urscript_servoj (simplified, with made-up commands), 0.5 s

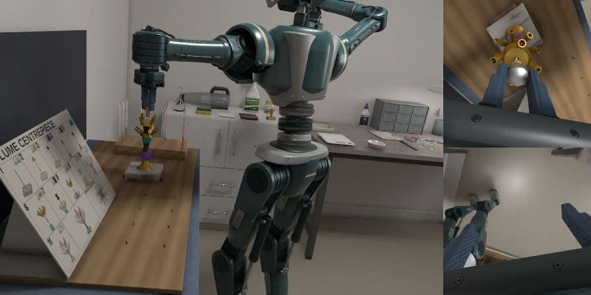R joints 17 124 -4 99 125 -99 6, 313 -475 502, 0 0 -100, 0 -100 0, 110. L joints -43 90 41 126 -90 89 131, 321 378 268, -2 -1 -100, -100 -8 2, 26. Torso joints 488. Base. Camera -784 1070 548, 69 -66 -30, -66 -74 11
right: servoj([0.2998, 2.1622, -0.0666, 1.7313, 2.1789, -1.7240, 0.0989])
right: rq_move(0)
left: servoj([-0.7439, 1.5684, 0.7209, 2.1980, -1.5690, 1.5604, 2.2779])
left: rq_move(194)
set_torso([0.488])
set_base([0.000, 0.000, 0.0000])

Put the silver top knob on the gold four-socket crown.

left: servoj([-0.7643, 1.5868, 0.6948, 2.1837, -1.5734, 1.5280, 2.2755])
left: rq_move(252)
set_base([0.000, 0.000, 0.0001])
